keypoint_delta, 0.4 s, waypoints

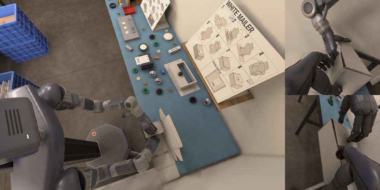R 36 1005 22, 17 98 -10, 37 3 93, 96, tips 15 -13 123, 21 99 126, 4 107 125, -13 107 122, -28 104 102. L 37 944 138, 55 82 -15, -25 33 91, 61, tips 16 -7 124, 21 -83 126, 4 -83 125, -12 -79 122, -28 -81 109. Base. Camera 1824, -2 93 38, 100 2 0

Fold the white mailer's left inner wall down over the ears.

R500513507497493492488505485t501501500i507500500m500500500r500500500l500500500 L511530476515472548509514564t499488500i500504500m500502500r500500500l500500500 B500500500
